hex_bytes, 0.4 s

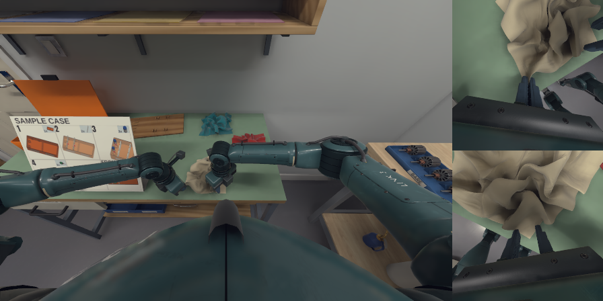R -18 552 300, -1 100 1, 72 0 69, 32. L -175 545 295, 18 96 20, 70 2 -71, 3. Base. Head 0 48. Camera 576, 0 74 67, 100 0 0

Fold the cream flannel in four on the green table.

80380785A800800800B67800800800800800800FA2800800800800800
